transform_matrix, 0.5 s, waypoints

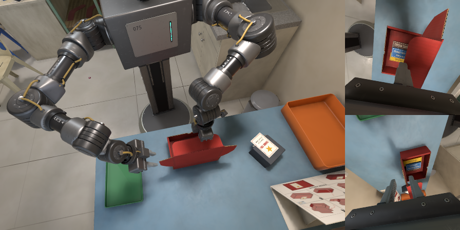R 593 -160 1018, 6 49 -87, -99 12 0, 34. L 550 68 992, 0 0 -100, 99 -12 0, 0. Base. Camera 810 -104 1717, -48 10 -87, 31 95 -6
right matrix: -0.105 -0.993 0.057 0.593 -0.862 0.119 0.493 -0.160 -0.497 0.003 -0.868 1.018; gripper: 0.034
left matrix: 0.122 0.992 0.000 0.550 0.992 -0.122 0.000 0.068 0.000 0.000 -1.000 0.992; gripper: 0.000
base: 0.000 0.000 0.000

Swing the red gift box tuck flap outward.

right matrix: -0.105 -0.993 0.055 0.593 -0.862 0.119 0.493 -0.160 -0.497 0.004 -0.868 1.017
left matrix: 0.123 0.992 0.000 0.566 0.992 -0.123 0.001 0.066 0.001 0.000 -1.000 0.962
